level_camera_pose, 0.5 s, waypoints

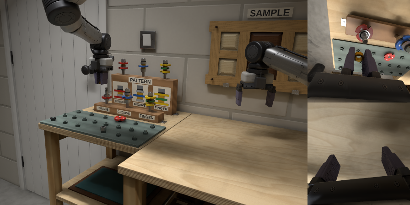R 358 196 856, 0 100 0, 100 0 -8, 94. L -231 179 1116, 0 100 0, 88 0 -47, 19. Base. Camera 325, 1 24 97, 100 -3 0
R590549464500600500600500492094 L442545529500600500588500453019 B500500500

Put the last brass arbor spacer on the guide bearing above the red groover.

L447545533500600500588500453010
